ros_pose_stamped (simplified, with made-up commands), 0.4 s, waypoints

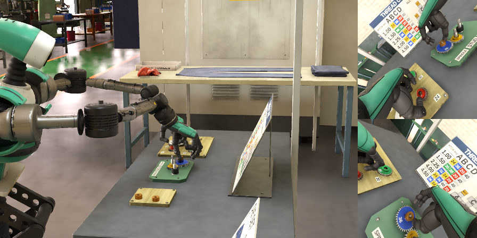R 641 93 48, -1 0 -100, 98 17 -1, 34, tips 8 23 124, 24 72 125, 6 72 125, -10 40 66, -21 39 59. L 608 282 35, 0 -1 -100, -88 48 0, 21, tips 17 -22 106, 17 -72 107, 6 -44 74, -10 -40 67, -22 -39 59. Camera 498 -1736 619, 6 97 -23, 100 -7 -2
right_pose: {position: {x: 0.6405, y: 0.0930, z: 0.0476}, orientation: {x: -0.643, y: -0.766, z: 0.002, w: 0.002}}
right_gripper: {position: 0.0335}
right_thumb: {thumb_x: 0.0078, thumb_y: 0.0233, thumb_z: 0.1236}
right_index: {index_x: 0.0241, index_y: 0.0722, index_z: 0.1250}
right_middle: {middle_x: 0.0065, middle_y: 0.0715, middle_z: 0.1250}
right_ring: {ring_x: -0.0096, ring_y: 0.0403, ring_z: 0.0658}
right_little: {little_x: -0.0210, little_y: 0.0388, little_z: 0.0594}
left_pose: {position: {x: 0.6080, y: 0.2822, z: 0.0354}, orientation: {x: 0.511, y: -0.859, z: 0.001, w: 0.003}}
left_gripper: {position: 0.0214}
left_thumb: {thumb_x: 0.0169, thumb_y: -0.0215, thumb_z: 0.1065}
left_index: {index_x: 0.0166, index_y: -0.0722, index_z: 0.1073}
left_middle: {middle_x: 0.0062, middle_y: -0.0437, middle_z: 0.0739}
left_ring: {ring_x: -0.0099, ring_y: -0.0399, ring_z: 0.0666}
left_little: {little_x: -0.0216, little_y: -0.0393, little_z: 0.0594}

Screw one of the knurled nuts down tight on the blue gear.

right_pose: {position: {x: 0.6360, y: 0.1103, z: 0.0468}, orientation: {x: -0.641, y: -0.768, z: 0.000, w: 0.005}}
right_gripper: {position: 0.0397}
right_thumb: {thumb_x: 0.0134, thumb_y: 0.0170, thumb_z: 0.1247}
right_index: {index_x: 0.0241, index_y: 0.0723, index_z: 0.1250}
right_middle: {middle_x: 0.0064, middle_y: 0.0716, middle_z: 0.1249}
right_ring: {ring_x: -0.0097, ring_y: 0.0402, ring_z: 0.0649}
right_little: {little_x: -0.0207, little_y: 0.0388, little_z: 0.0595}
left_pose: {position: {x: 0.6075, y: 0.2833, z: 0.0352}, orientation: {x: 0.512, y: -0.859, z: 0.002, w: 0.003}}
left_index: {index_x: 0.0164, index_y: -0.0722, index_z: 0.1072}
left_middle: {middle_x: 0.0062, middle_y: -0.0439, middle_z: 0.0734}
left_ring: {ring_x: -0.0100, ring_y: -0.0398, ring_z: 0.0671}
left_little: {little_x: -0.0214, little_y: -0.0393, little_z: 0.0595}
